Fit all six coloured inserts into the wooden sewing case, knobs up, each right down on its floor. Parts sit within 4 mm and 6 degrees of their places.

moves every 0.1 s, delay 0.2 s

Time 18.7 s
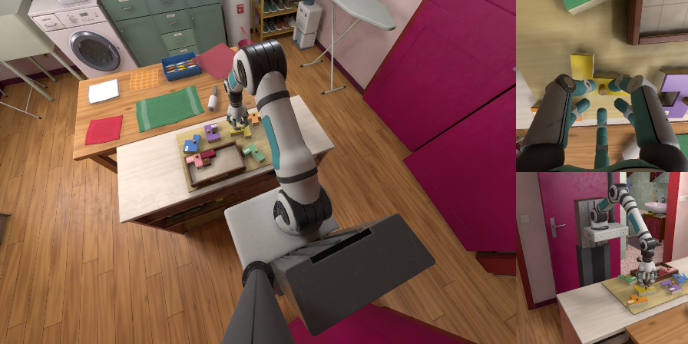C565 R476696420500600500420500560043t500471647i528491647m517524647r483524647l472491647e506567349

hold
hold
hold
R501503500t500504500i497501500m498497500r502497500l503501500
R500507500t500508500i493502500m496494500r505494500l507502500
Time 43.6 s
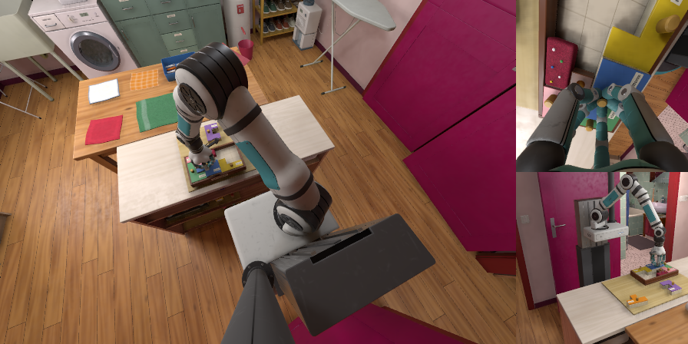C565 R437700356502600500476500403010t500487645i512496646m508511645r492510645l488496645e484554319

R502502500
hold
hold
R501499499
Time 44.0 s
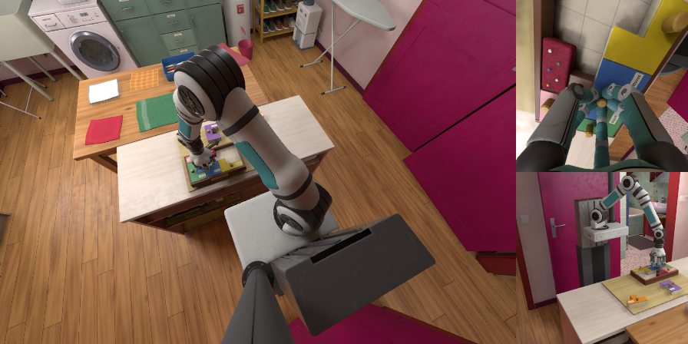C565 R437702356502600501477501403010t500487645i512496646m508511645r492510645l488496645e482556320

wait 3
R501500499
hold
hold
Rt500512493i483505490m491487491r510487491l515504491
R501499499t500504498i494502497m497495497r503495497l505501497
Rt500499500i501500500m500501500r500501500l499500500
hold
Rm500501500r500501500
Rt500500499i500500499m500500499l500500499
Rt500497500i502499500m502502500r498502500l497499500
R502499500t500492500i508498500m505506500r495507500l492497500
R502496500t500488501i513496500m507510501r491512501l488496501
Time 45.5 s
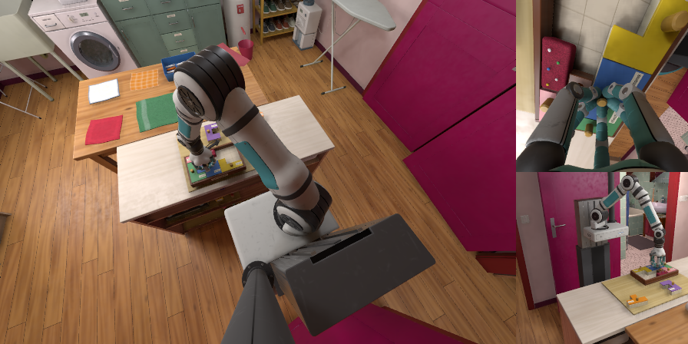C565 R436702356502600501476501403014t500485646i515495646m509512645r492511646l486495646e482555320

R501491500t500488501i513496500m507510501r491513501l488496501
R501485502i508497501r495508501
R500482506500501500500t500497500
R499484520500502500500
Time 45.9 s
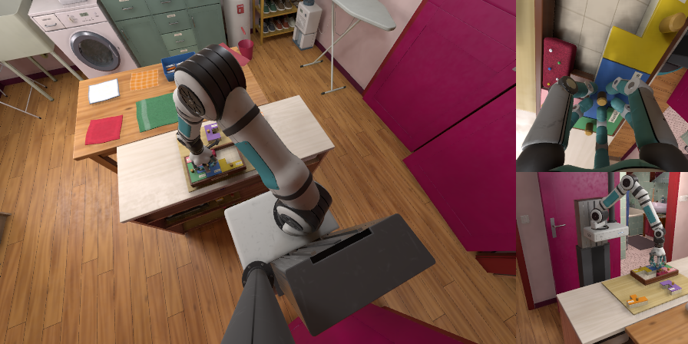C565 R437700356502600501476501403036t500473646i525492646m515520646r484521646l476492646e483555320

R497489535500502500500
R495494551500503501500
R494497562500504501500
R495499567500504501500
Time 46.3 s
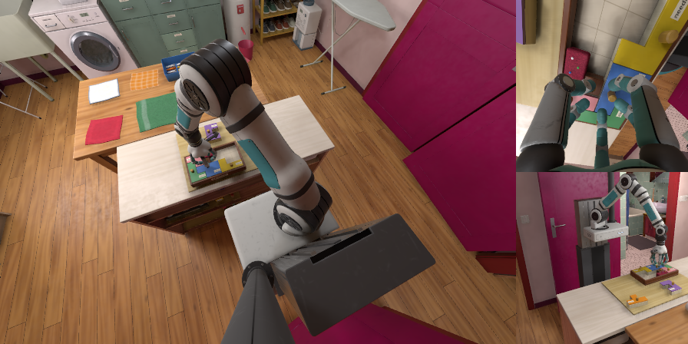C565 R436694364502600500474501403043t500470646i528490647m518524646r483524646l472491646e485554322

R495499567500504501500
R494500565500505501500
R494500561501505501500
R496502549501503501500
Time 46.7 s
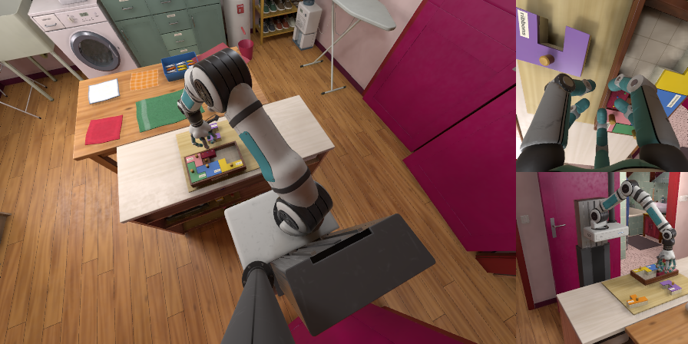C565 R433694392501600499469500405043t500470646i528490647m518524646r483524646l472491646e485565334

R497504535501502501500
R499504518
R500503506
hold
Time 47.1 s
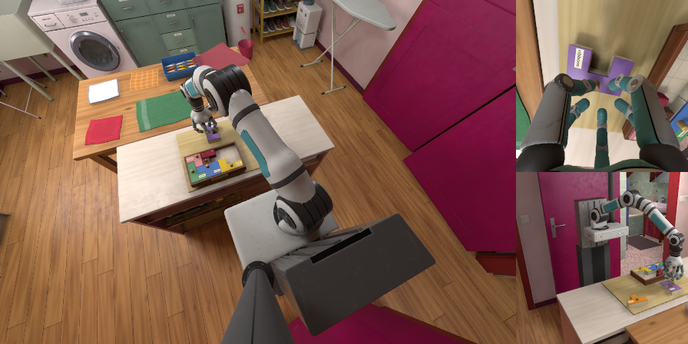C565 R431695413500600499464499407043t500470646i528490647m518524646r483524646l472491646e484579344

hold
hold
hold
hold
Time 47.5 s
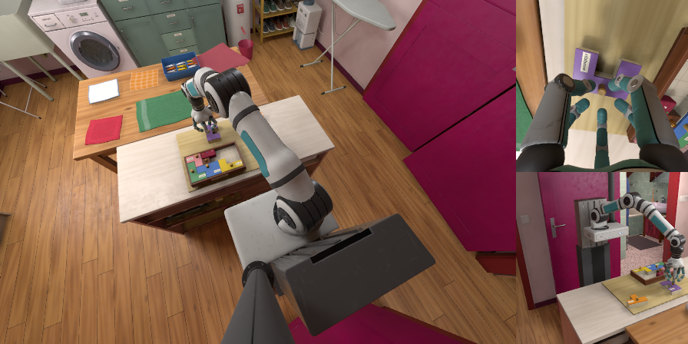C565 R430696415500600500464500407043t500470646i528490647m518524646r483524646l472491646e484581345

R501502499t500503500i497502500m498498500r502497500l503501500
R501506499t500506500i493503500m496495500r504495500l506502500
R501511499t500509500i490503500m494492500r505492500l509503500
R501513500t500511500i489503500m493491500r506491500l510504500
R501512500t500511500i490503500m493491500r507491500l511504500
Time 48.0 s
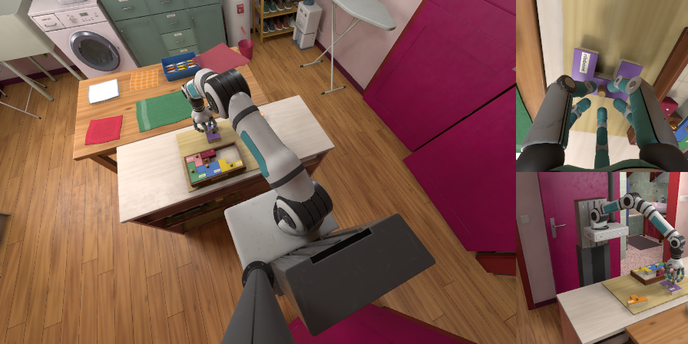C565 R430698415500600500464500407036t500474646i525492647m515521646r485521647l475492646e484582345

R502508500t500507497i488504494m493491495r507491495l511504495
R502503499t500501500i498501499m500499500r501499500l501500500
Rm501500500r499500500l499500500
R501499499t500507497i490504495m494491495r506492495l510503495
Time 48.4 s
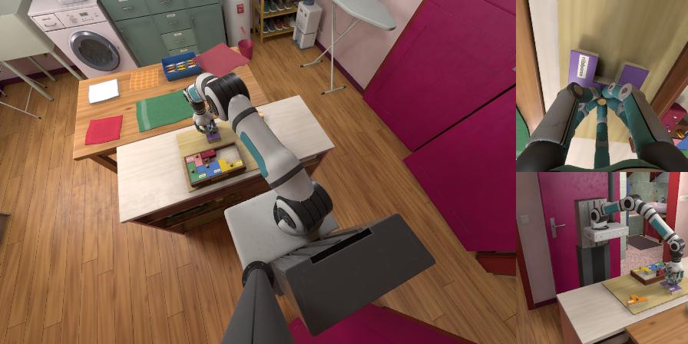C565 R430703415500600500464500407013t500485645i513495646m508512645r492512645l486496645e483585346

Rt500517490i477508485m486480485r514481485l523507485
Rt500522486i471510478m482475478r518475478l529509478
R501495500t500519487i473509479m483477479r517477479l527509479
R501489499t500518488i474509480m484478481r516479481l526508480
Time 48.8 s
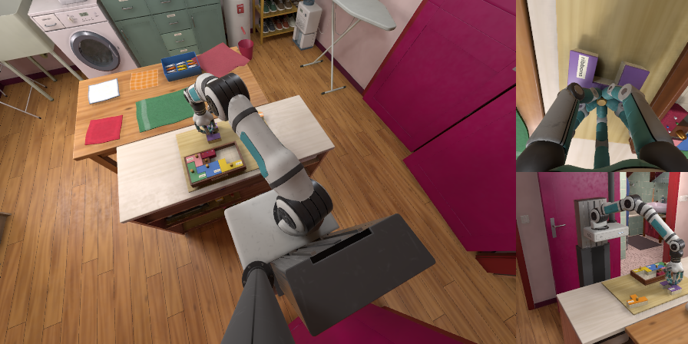C565 R430703415500600500464500407010t500487645i512496645m508510645r492510645l487496645e483585346

R502480499500502500500i475509481m485479481r515479482l526508481
R503472498500504500500l525507481
R506469496500509500500t500517489i475508482m485479482l525507482
R508470494500515500500i476508482r515480483
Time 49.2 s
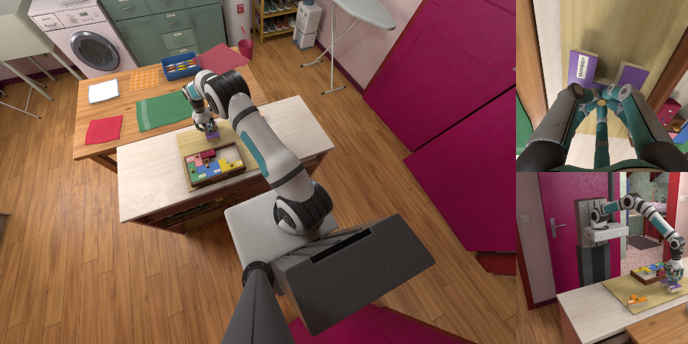C565 R430698414500600500462500408009t500487645i512496645m507510645r492510645l487496645e484583346

R512477490500523500500m486480483
R515484487500531500500l524507482
R519492484500539500500
R521496482500544500500
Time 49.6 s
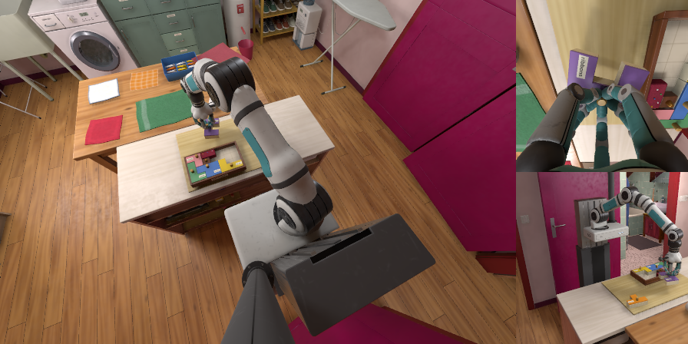C565 R434688411500600500439500421009t500487645i512496645m507510645r492510645l487496645e487573342

R523499481499548500500t500516490i477508483r514481484l524507483
R523499480499550500500
R524499480500550500500
R524498480500550500500
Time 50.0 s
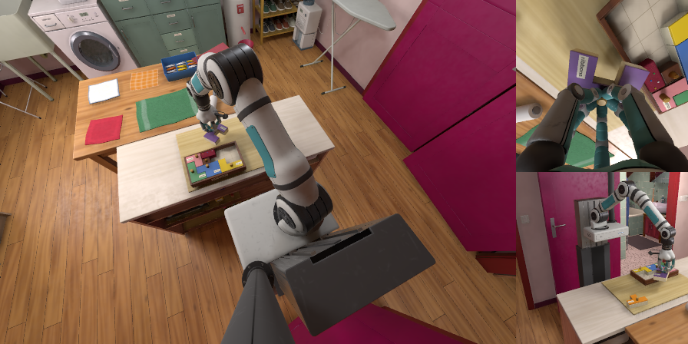C565 R442686404500600500403500476009t500487645i512496645m507510645r492510645l487496645e491564338

R524498480500551500500
R524499480499551500500
R524499480499550500500
R524499480500550499500
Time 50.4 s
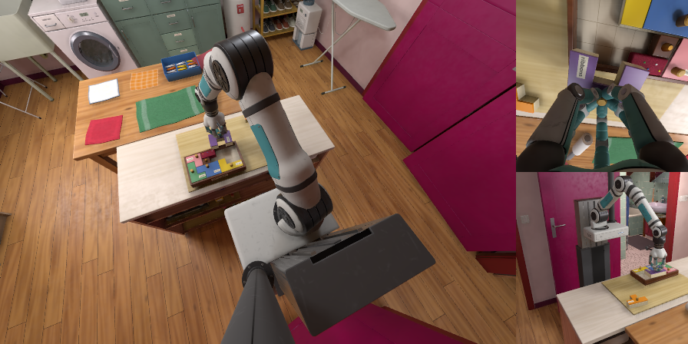C565 R452686395500600500412499548009t500487645i512496645m507510645r492510645l487496645e496556334

R523498480500550499500
R522498480500549500500
R521499483500544500500
R519500484499539500500
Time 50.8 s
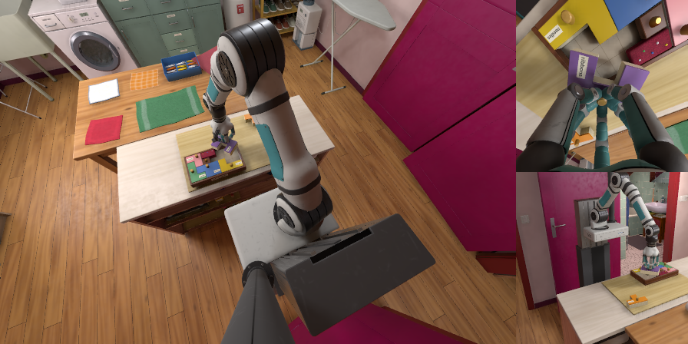C565 R461686387500600500467500594009t500487645i512496645m507510645r492510645l487496645e500550330

R515502487499531500500
R512504490500524500500
R508507494500516500500
R505509496500509500500
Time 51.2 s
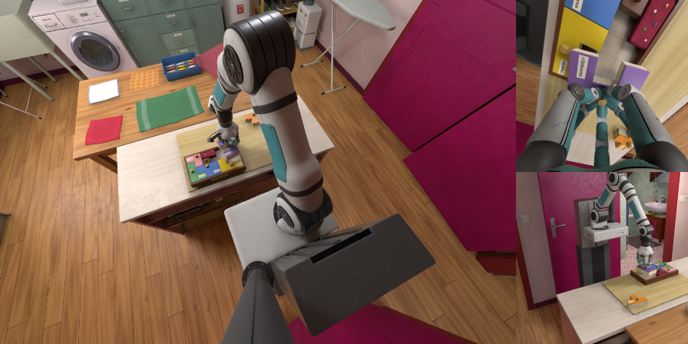C565 R468687381500600500519500598009t500487645i512496645m507510645r492510645l487496645e504546327

R503508498500504500500
R502505499
hold
hold
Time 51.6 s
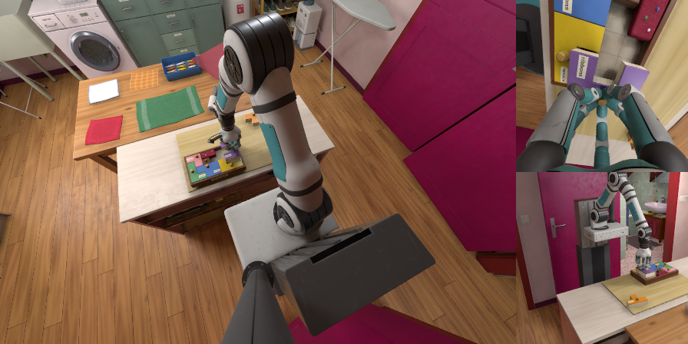C565 R470691380500600500531500595009t500487645i512496645m507510645r492510645l487496645e504547328

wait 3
R501499500500500501500
R501500500
R501503500501500501500
R501506499
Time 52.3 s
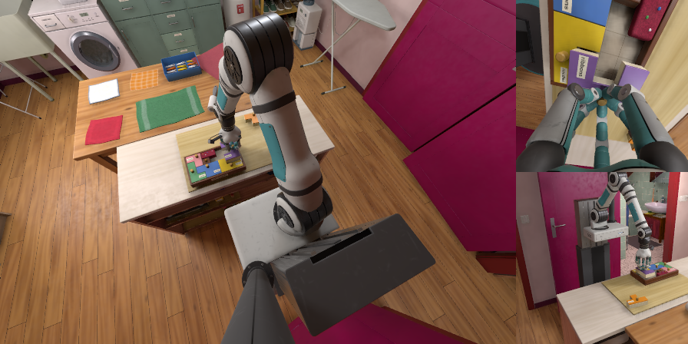C565 R470691380500600500531500595009t500487645i512496645m507510645r492510645l487496645e503547328

R501508499
R501508499i477509483m487481484r513481485
R501506500
R501504500
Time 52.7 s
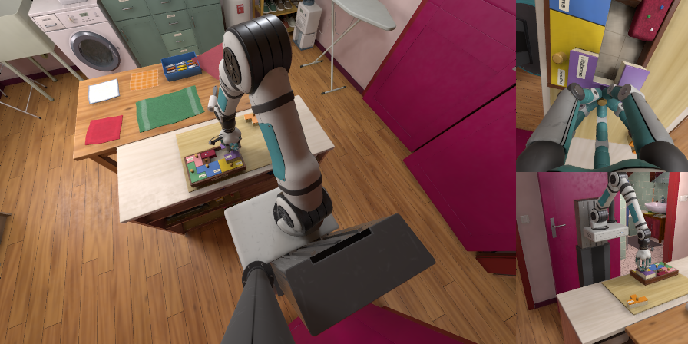C565 R470694380499600500531500595009t500487645i512496645m507510645r492510645l487496645e503549329

hold
hold
hold
R502501499
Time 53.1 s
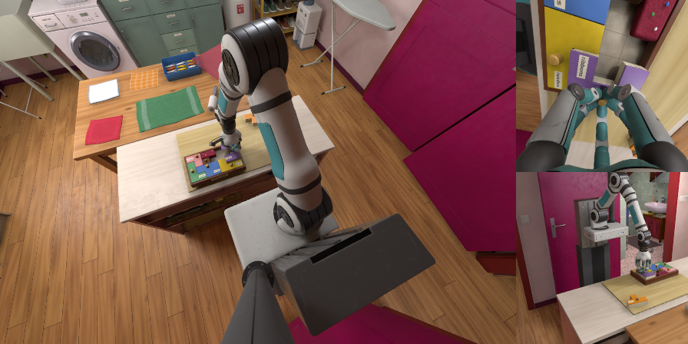C565 R470696380499600500531500595010t500487645i512496645m508510645r492510645l487496645e502550331

R502504499
R502507500
R502509500
R502508500499500501500
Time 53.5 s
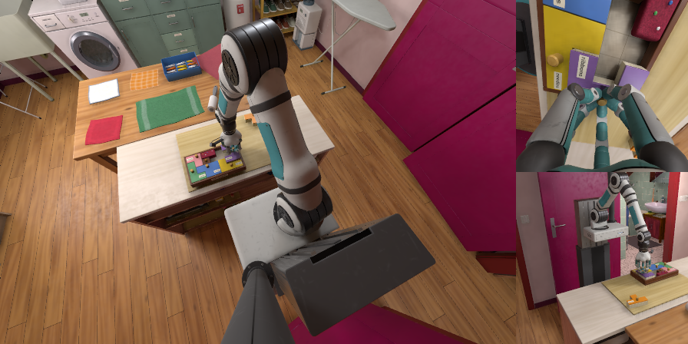C565 R470698380499600500531500595010t500487645i512496645m508510645r492510645l487496645e502550331

R501505500
R501501500
R501500499
hold
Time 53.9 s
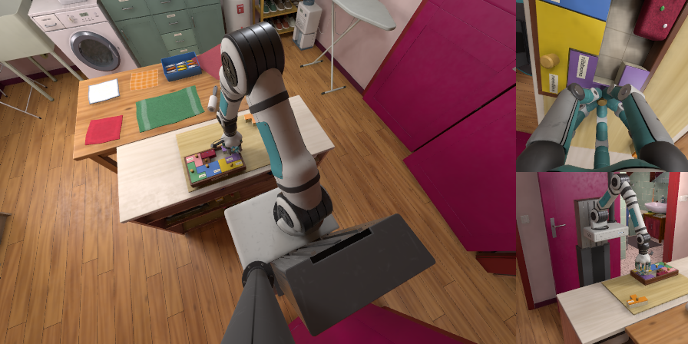C565 R470701380499600499531501595010t500487645i512496645m508510645r492510645l487496645e501553333

hold
Rt500508495i488505492m493490493r507490493l513503492
R501498500t500501500i499500500m500499500r500499500l501500500
Rt500499500i501500500m500501500r500501500l499500500
Rr500501500
Rt500500499i500500499m500500499r500500499l500500499
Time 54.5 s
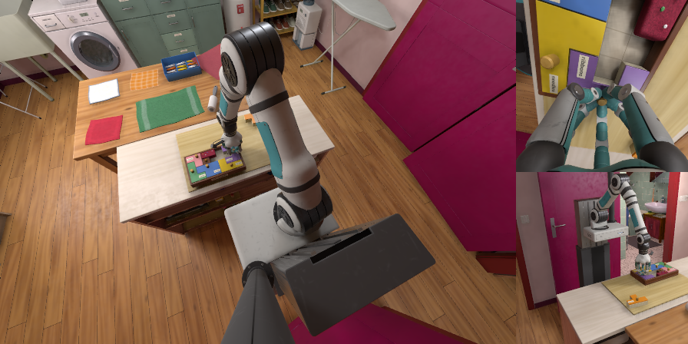C565 R470701380499600499531501595011t500486645i513496645m508511645r492511645l487496645e501553333

Rt500499499i501500499m501500499r499500499l500500499
Rt500495499i505499499m503504499r497504499l496498499
Rt500489500i510497500m506509500r494509500l490496500
R502497499t500487501i513496501m508511501r492511501l487495501
R502494499i510497502m506509502r494509502l490497502
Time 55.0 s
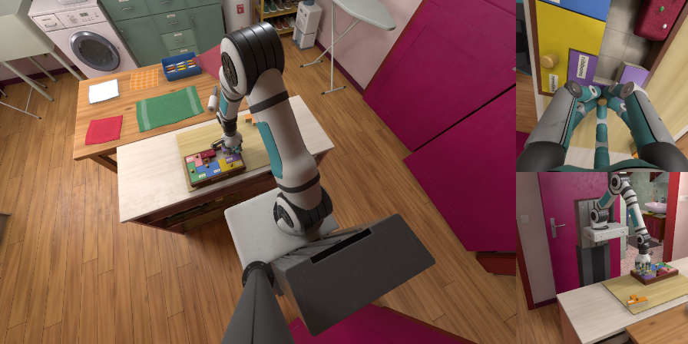C565 R470701380499600500531501595019t500482645i516495645m510514645r490513645l484495645e501553333

R501488500500499500500t500495501
R502484502500498500500
R505485509500495500500
R509488518500490500500
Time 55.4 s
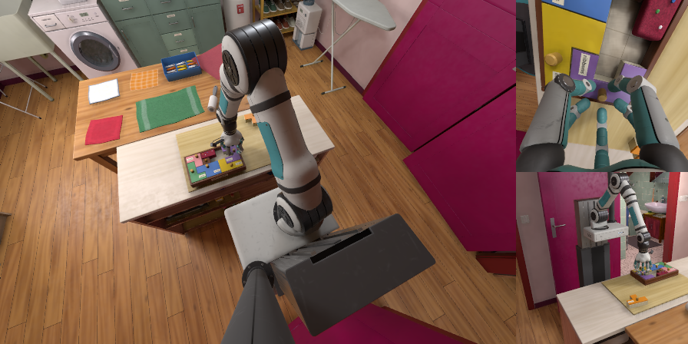C565 R470698380499600500530501595042t500471646i527491646m517523646r483523646l473491646e502551332

R514493533500483500500
R519498545500476499500
R522499554500471499500
R523499558501469500500
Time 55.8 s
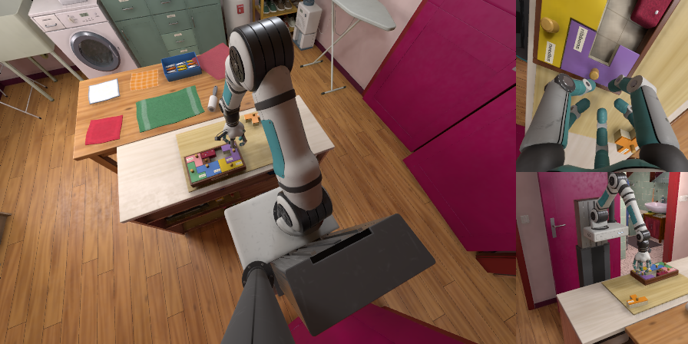C565 R474694391499600499511501599043t500470646i527491646m517524646r483524646l472491646e505551334

R525499559501468500500
R525499559501467500500
R524499559501467500500
R524500558501468500500
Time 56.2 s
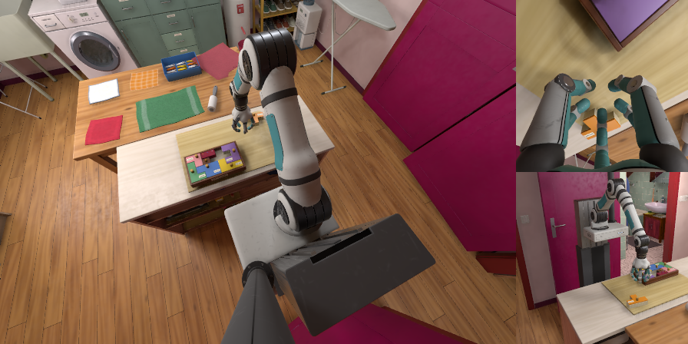C565 R484694415500600499466501594043t500470646i527491646m517524646r483524646l472491646e509559344

R522500554501471500500
R520501547501474500500
R514502534501481500500
R509504521501488500500
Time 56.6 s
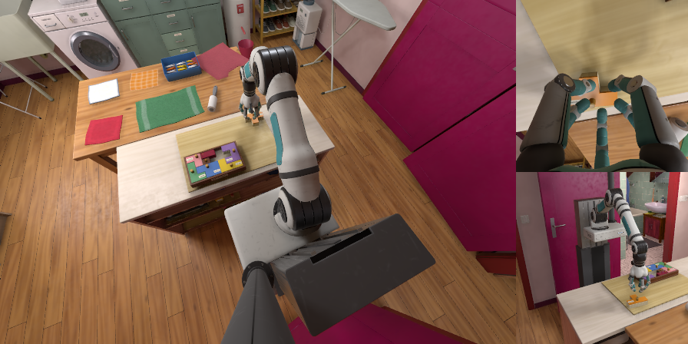C565 R493694439500600499428500570043t500470646i527491646m517524646r483524646l472491646e514573356

R504504509501494500500
R502503502
R500501500
hold
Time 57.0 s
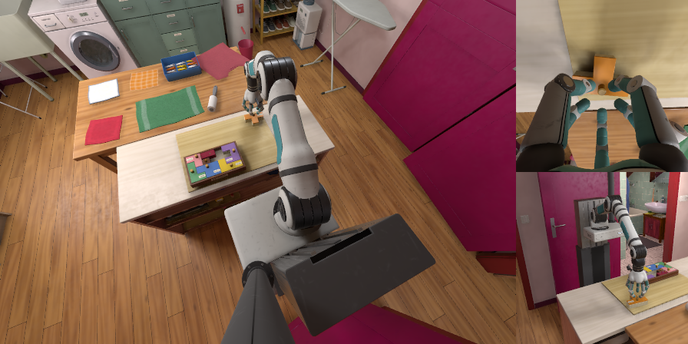C565 R497696447500600499418500557043t500470646i527491646m517524646r483524646l472491646e516583360

hold
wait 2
R501502499t500503500i497501500m498497500r502498500l503501500
R500506499t500507500i494502500m496494500r504495500l506502500
R500511499t500510500i491503500m494492500r506492500l509503500
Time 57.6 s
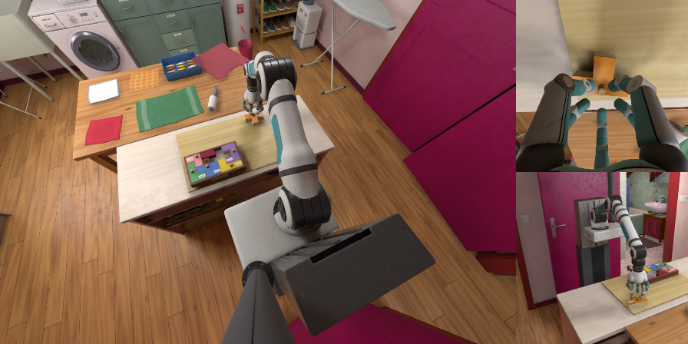C565 R497696447500600500418500558043t500470646i527491646m517524646r483524646l472491646e516583361

R500514500t500511500i489503500m494491500r507491500l511503500
R501512500t500509500m495493500r505493500
R501508499t500508496i488504494m493490494r507490494l512504494
R501504499t500501500i499501500m499499500r501499500l501501500
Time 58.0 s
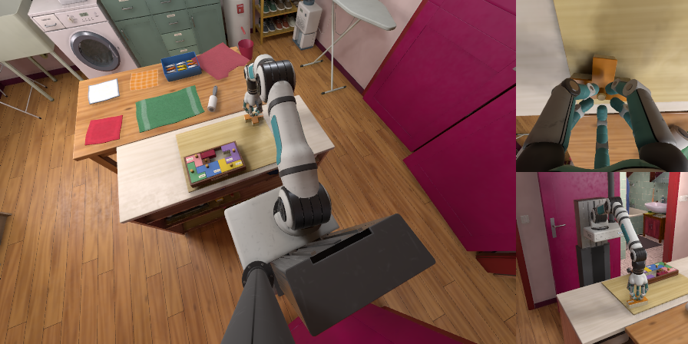C565 R497701447500600500418500558025t500480647i520494647m512517647r488517647l480494647e516586362

Rt500500501i501500501m500500501r499500501l499500501
Rt500508496i488504494m493490494r507490494l512504494
Rt500520487i473509480m483477480r516477480l527509480
R500498499t500523484i469510475m481474475r519474475l531510475
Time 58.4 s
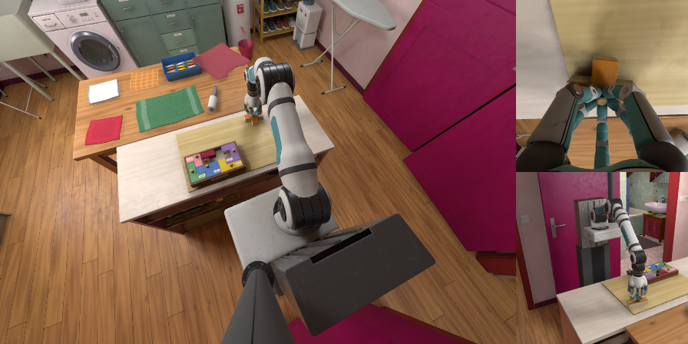C565 R497703448500600500418500558015t500484646i515495646m509513646r491513646l485495646e516587362

R500495499t500519488i473509479m483477479r516477480l527509479
R500490499t500518488i474508480m484478480r516478481l526509480
R500481498500501500500i474508481m485478481l525509481
R499472496500504500500t500517489i475508481r515479482
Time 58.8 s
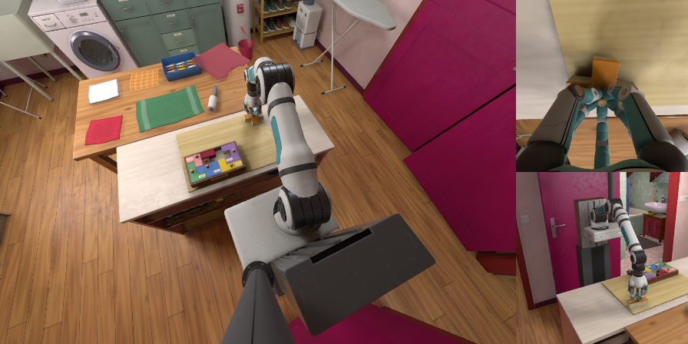C565 R497703447500600500418500558009t500488645i512496645m507510645r493511645l488496645e516587362

R496466491500509500500
R493465486500514500500
R489467479500522500500i475508482m485479482l524509482
R485470473500530500500
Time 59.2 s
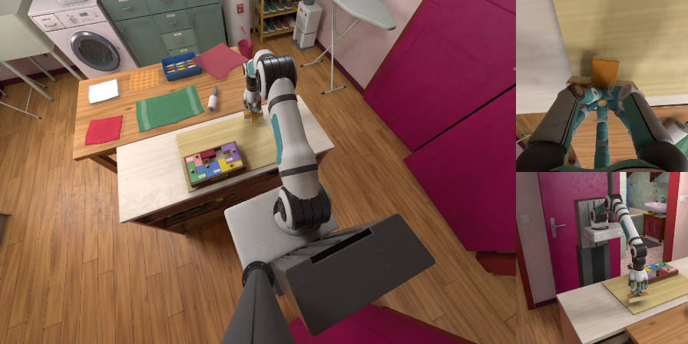C565 R496693446500600500422500563009t500488645i512496645m507510645r493511645l488496645e516579359

R480479467500538500500
R478488462499543500500i476507482r514479483
R477495459499546500500
R477498459500547500500
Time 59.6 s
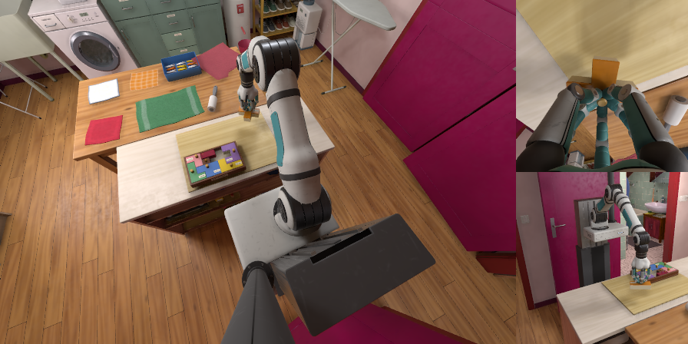C565 R489681435500600501455499589009t500488645i512496645m507510645r493511645l488496645e513566351

R477499459500546500500
R478499460500545501500
R478499461500545501500
R478499461499545500500
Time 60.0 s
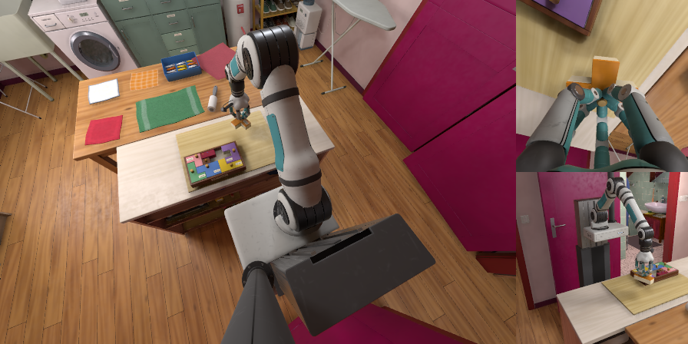C565 R479680418501600501520499598009t500488645i512496645m507510645r493511645l488496645e509557342

R478499461499545500500
R478499461500545501500
R478499461500545501500
R479499461500544500500
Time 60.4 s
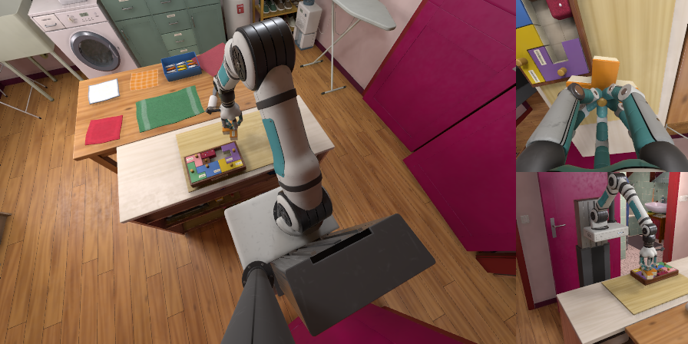C565 R469680402501600500576499565009t500488645i512496645m507510645r493511645l488496645e505551334

R479500463500543500500
R480504465500541501500
R482509468499537501500t500516490m486479483l523509483
R487514474499530500500
